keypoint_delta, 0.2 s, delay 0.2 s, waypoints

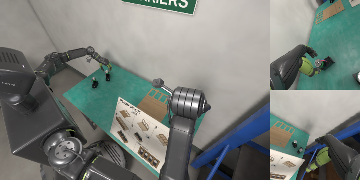R 174 437 247, 0 100 0, 74 0 68, 96, tips 15 -12 123, 21 106 124, 4 106 125, -13 107 122, -28 104 102. L -312 772 920, 1 100 0, -99 1 13, 44, tips 15 -17 125, 24 -76 126, 6 -77 126, -10 -40 66, -21 -39 59. Base. Camera 1675, -4 76 65, 100 5 0

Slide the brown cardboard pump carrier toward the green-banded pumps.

R500500499501501501501501501 L500466501504500497495500499t500500500i500500500m500499500l500500500
